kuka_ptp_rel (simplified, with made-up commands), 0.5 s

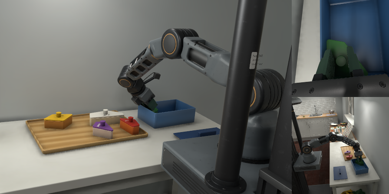R joints -12 68 58 -49 64 -64, 670 -6 69, 14 -67 -73, -98 -21 0, 28. Torso joints 531. Base. Camera -546 606 493, 87 -42 -28, -42 -91 7

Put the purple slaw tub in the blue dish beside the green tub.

PTP_REL {A1 -3.06, A2 -10.72, A3 10.17, A4 -0.48, A5 -0.86, A6 -1.67}
GRIP(39.9)
